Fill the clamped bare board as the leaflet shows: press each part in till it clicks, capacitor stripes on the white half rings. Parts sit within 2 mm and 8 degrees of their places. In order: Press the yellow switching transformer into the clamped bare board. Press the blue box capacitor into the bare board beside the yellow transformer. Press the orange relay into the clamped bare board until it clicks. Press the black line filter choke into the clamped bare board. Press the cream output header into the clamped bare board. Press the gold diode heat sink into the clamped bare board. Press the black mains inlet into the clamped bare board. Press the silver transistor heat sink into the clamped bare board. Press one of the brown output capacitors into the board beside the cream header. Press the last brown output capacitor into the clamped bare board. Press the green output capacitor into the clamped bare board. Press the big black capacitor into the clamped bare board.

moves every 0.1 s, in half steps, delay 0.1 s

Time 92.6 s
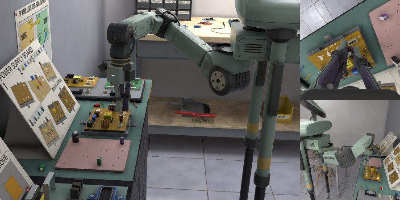C521 R480643598500600500433499426010e517591681

R499512565500590500500e552498539
R500520562501576498500e551490532
R500528557501562498500e547494528
R500530539500536500500e530504520
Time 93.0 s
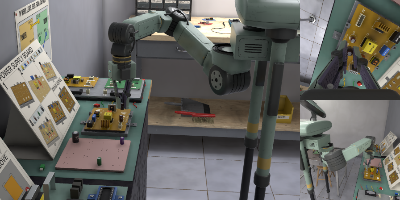C521 R480647611500600499404500474010e528590688

R500524520502514501500
R500514504502504501500
hold
hold
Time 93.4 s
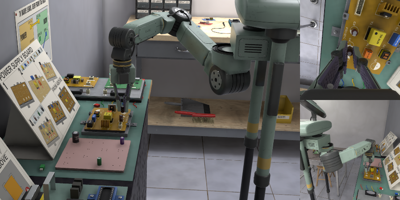C521 R480651614500600500402500481010e530591689

hold
R500504500
R498508499
R498510499
R500510500
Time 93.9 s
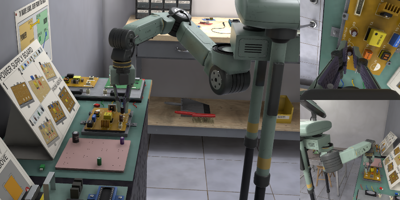C521 R479652614500600500402500481010e529592689

R502512501
R500512500
R500512500
R500512500
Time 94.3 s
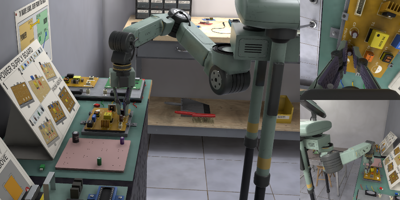C521 R479654614500600500402500480010e529592690

R500514500
R500514500
hold
hold
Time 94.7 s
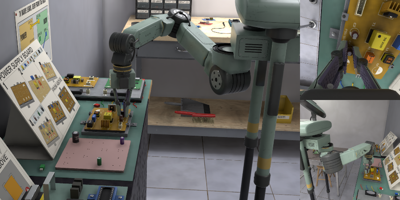C521 R480655614499600500402499480010e529593690

R500504500
R500498500
R500496500
hold
hold
R500500500
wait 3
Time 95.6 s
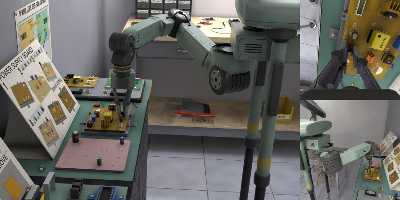C521 R480655614500600500402500480010e529593690

R500500500500500500511
hold
hold
hold
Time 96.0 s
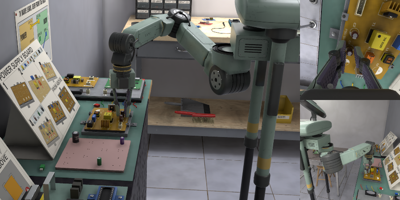C521 R480655614500600500402500480021e529593690

R500494500
R500480500
R497468488500498500504
R491466456500492500500e462498474
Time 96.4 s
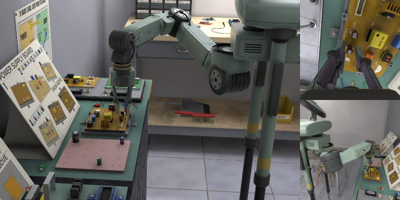C521 R479651613499600500402499480022e529591689

R488472424500482500500e427518458
R484482400500466500500e411518439
R484490391500456500500e410508423
R484494387500452500500
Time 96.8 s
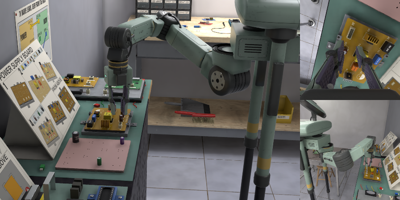C521 R476647594500600500409500459025e512593677

R484496387500450500500
R483498389500450500500
R481500388499450502500
R481504388497452501500
